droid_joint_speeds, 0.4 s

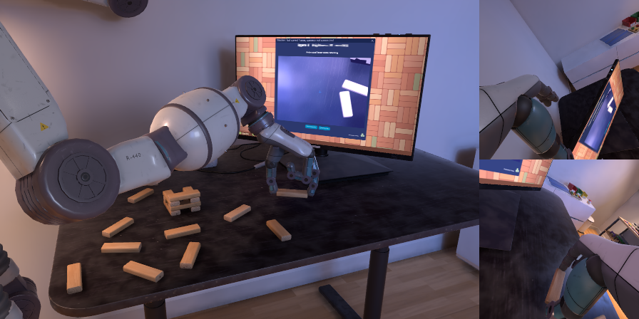R joints 26 18 -26 92 -11 -87 65, 689 -230 52, 1 -1 -100, 74 -68 1, 46, tips 21 13 154, 22 103 155, 9 54 85. L joints 81 13 -38 83 32 -106 36, 815 33 598, -1 0 -100, -100 0 1, 119, tips 21 14 152, 30 -130 154, 6 -130 154. Torso joints 567. Camera 142 -918 424, 47 82 -32, 86 -50 -1

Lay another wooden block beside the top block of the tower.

[-0.27, 0.15, -0.20, 0.66, 0.11, -0.12, -0.23, 0.74, 0.001, -0.002, -0.002, 0.000, 0.000, 0.000, 0.000, 0.000, -0.011, 0.00, 0.00, 0.00, -0.01, 0.00, 0.01, 0.00, 0.00, 0.000, 0.000, 0.000, 0.000, 0.000, 0.000, 0.000, 0.000, 0.000, 0.001]
